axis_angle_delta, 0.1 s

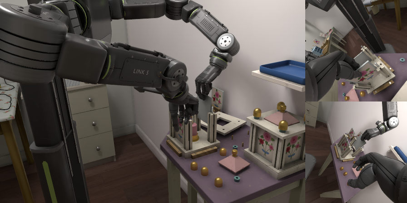R 367 -220 220, 0 0 -100, 43 90 0, 33, tips 13 16 105, 20 62 105, 5 62 105, -8 34 56, -17 33 50. L 464 53 192, 2 1 -100, 87 49 2, 0, tips 13 -33 106, 20 -46 106, 6 -46 106, -8 -35 50, -18 -33 46. Base. Camera 352 -877 555, -8 92 -37, 100 6 -6

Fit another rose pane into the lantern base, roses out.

right position: 0.0 0.0 0.0; gripper: 3.3; thumb: 0.0 0.0 0.0; index: 0.0 0.0 0.0; middle: 0.0 0.0 0.0; ring: 0.0 0.0 0.0; little: 0.0 0.0 0.0
left position: -0.1 0.0 -4.4; rotation: -0.01 -1.00 0.04 0.7; gripper: 0.0; thumb: 0.1 -1.0 -0.3; index: 0.0 0.5 -0.2; middle: 0.0 0.4 -0.2; ring: 0.0 0.0 0.0; little: 0.0 0.0 0.0
base: 0.0 0.0 0.0
